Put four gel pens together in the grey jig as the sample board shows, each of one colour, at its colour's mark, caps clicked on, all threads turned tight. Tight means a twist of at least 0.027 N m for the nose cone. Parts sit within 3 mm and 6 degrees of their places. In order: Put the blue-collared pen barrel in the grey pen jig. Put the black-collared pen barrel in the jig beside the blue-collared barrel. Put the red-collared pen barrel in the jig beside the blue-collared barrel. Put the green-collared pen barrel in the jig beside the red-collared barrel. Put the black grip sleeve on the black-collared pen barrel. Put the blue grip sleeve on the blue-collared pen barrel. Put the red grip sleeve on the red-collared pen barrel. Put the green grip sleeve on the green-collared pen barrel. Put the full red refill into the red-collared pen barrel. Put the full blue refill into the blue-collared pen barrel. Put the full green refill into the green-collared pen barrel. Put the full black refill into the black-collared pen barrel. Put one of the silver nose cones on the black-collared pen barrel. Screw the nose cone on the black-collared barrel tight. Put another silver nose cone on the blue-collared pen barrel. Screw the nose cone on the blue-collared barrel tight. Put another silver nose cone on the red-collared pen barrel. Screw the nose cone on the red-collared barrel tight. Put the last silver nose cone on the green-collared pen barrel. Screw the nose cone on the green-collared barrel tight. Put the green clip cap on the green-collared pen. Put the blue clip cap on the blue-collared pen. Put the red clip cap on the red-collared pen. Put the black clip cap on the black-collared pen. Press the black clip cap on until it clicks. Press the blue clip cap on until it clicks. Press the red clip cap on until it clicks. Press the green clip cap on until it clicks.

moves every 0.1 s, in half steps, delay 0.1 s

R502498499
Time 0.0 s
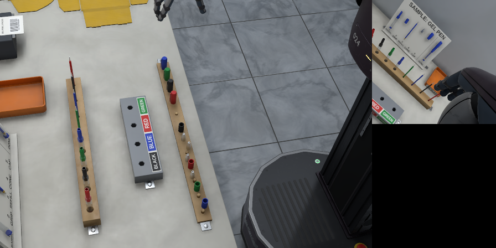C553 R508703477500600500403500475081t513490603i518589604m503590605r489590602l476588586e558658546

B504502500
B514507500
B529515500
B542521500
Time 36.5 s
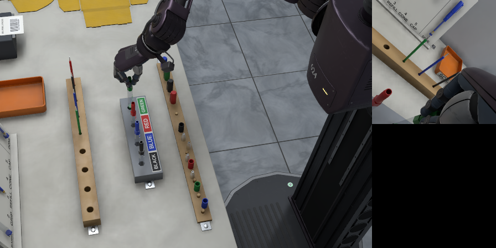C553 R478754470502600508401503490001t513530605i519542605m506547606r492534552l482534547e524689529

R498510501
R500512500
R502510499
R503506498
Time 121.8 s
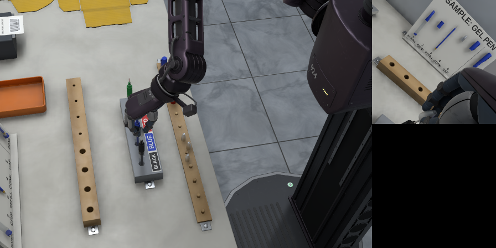C553 R487746427500600500402500480005t513530604i520548605m506546606r492534552l483534547e515668490

hold
R503504498504500502500
R503508498508500504500e496510491
R503514498e493520493
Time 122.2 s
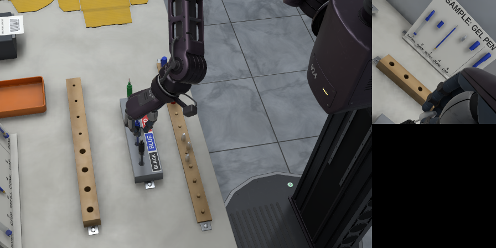C553 R487746427499600501402499480004t512530605i520548605m505546606r492534551l483534547e515668490

R503516498e492524503
R502522499
R502524499
R503524498
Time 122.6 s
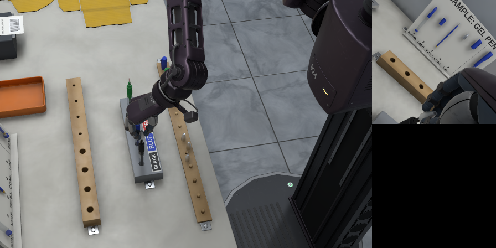C553 R487750427498600503402499480004t512530605i520548605m505546606r492534551l483534547e513672489

R503522498
R503516498
R502512499
hold
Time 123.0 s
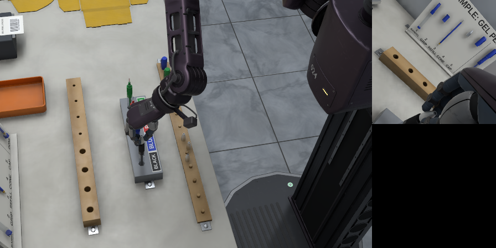C553 R487754427498600503402499480004t512530605i520548605m505546606r492534551l483534547e512675489

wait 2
Rt500502499i500499500m500498499
Rt500499500i500499500m500499500
Rt500498500i500502500m500502500
Rt500496500i500505500m500505500
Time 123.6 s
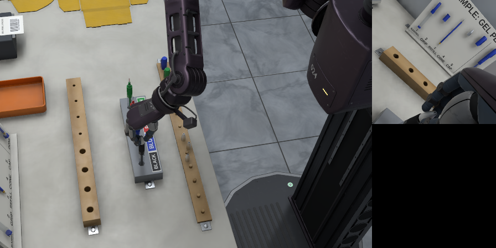C553 R487754427498600503402499480006t513528605i520548605m505546606r492534551l483534547e512676489

Ri500505500
Rt500498500i500503500m500505500r500500501l500500501
Rr500500502
Rr500499502l500499502
